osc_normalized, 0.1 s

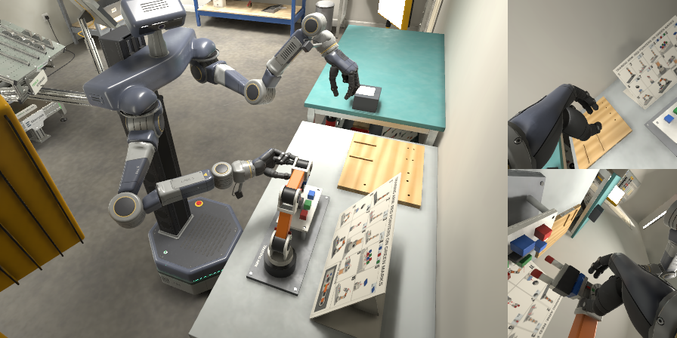R 574 -127 232, 100 4 0, -4 100 -1, 51, tips 15 14 124, 24 81 125, 7 78 125, -10 41 59, -22 40 54. L 662 98 407, 9 -8 -99, -97 21 -10, 23, tips 15 -28 125, 24 -66 126, 7 -66 126, -10 -40 66, -21 -39 59. Base. Camera 776 -922 972, -30 68 -67, 93 37 -3

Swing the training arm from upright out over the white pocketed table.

[-0.094, -0.007, 0.000, 0.000, 0.000, 0.000, -0.06, 0.006, 0.002, 0.000, 0.000, 0.000, 0.000, 0.000, 0.000, 0.000, 0.000, 0.000, 0.000, 0.000, 0.000, 0.000, 0.000, 0.000, 0.000, 0.000, 0.000, 0.000, 0.51, 0.000, 0.000, 0.000, 0.000, 0.000, 0.000, 0.000, 0.000, 0.000, 0.000, 0.000, 0.000, 0.000, 0.000, 0.000, 0.000, 0.000, 0.000]
